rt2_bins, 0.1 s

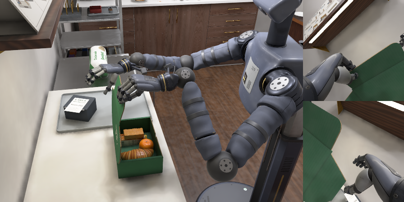R 752 5 221, 56 43 -71, 57 42 71, 80, tips 15 -1 124, 21 94 125, 4 94 125, -13 95 122, -28 94 107. L 617 227 310, 68 14 -72, -70 -15 -69, 0, tips 15 -38 124, 21 -53 126, 4 -53 124, -13 -54 122, -28 -58 109. Base. Camera 497 1046 833, 2 -84 -54, -100 -3 1

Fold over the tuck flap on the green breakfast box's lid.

0 128 128 128 128 128 128 43 128 128 128 128 128 128 128 128 128 128 128 128 128 128 128 123 127 122 131 114 128 253 128 128 128 128 128 128 128 128 128 128 128 128 128 128 128 128 128 128
